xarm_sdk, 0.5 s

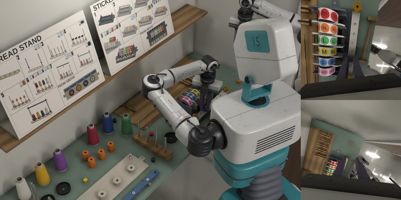R 506 -260 240, 0 0 -100, -81 -58 0, 36. L 407 -16 44, 0 0 -100, -78 -62 0, 17. Base. Camera -810 832 1382, 68 -32 -66, -44 -90 -2
right.set_servo_cartesian([506.5, -259.5, 240.2, 180.0, 0.0, -54.4])
right.set_gripper_position(241)
left.set_servo_cartesian([407.0, -16.3, 44.3, -179.9, 0.0, -51.3])
left.set_gripper_position(112)
base.move(0.0, 0.0, 0.0)

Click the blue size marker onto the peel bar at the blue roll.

right.set_servo_cartesian([506.4, -259.5, 240.4, 180.0, 0.0, -54.4])
left.set_servo_cartesian([407.1, -16.4, 47.3, -180.0, 0.0, -51.3])
left.set_gripper_position(211)
